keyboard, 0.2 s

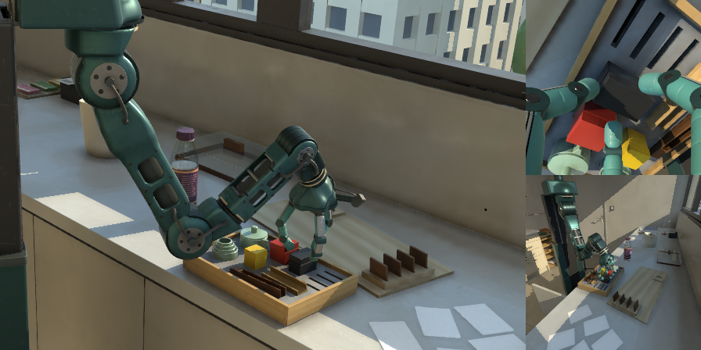R 142 713 1510, -2 100 -2, -69 -2 -73, 47, tips 0 -24 153, 30 18 151, -31 18 151. Base. Camera 1663, 2 35 94, 100 -7 0

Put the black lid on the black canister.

> a6 r7 s6 z3 middle -2 1 1
